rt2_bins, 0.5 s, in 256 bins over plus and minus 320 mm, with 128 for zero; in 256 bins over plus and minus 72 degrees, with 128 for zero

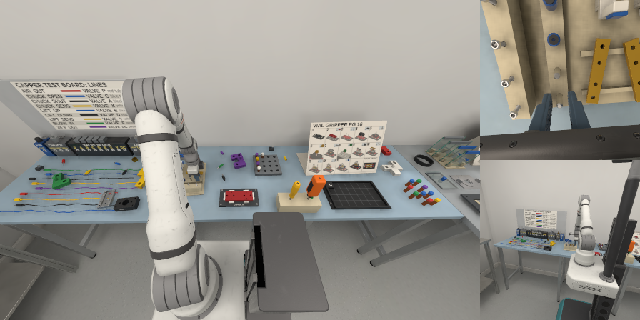R 154 -472 45, 0 0 -100, 9 -100 0, 22. Base. Head -90 46. Camera -77 69 738, 0 -70 -72, -100 0 0

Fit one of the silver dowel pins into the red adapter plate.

0 128 128 128 128 128 128 255 128 128 128 128 128
